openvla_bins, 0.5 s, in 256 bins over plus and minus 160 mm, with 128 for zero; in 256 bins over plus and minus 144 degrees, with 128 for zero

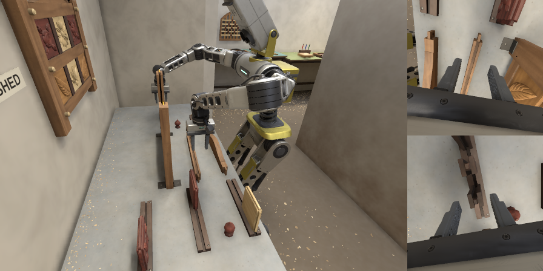R -279 -228 1385, -7 75 66, 98 -9 19, 50. L -17 48 897, -3 85 53, -98 8 -19, 46. Base. Camera 695, 3 -85 -53

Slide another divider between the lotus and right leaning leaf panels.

127 156 145 128 128 128 116 128 128 128 128 128 128 107 128 128 128
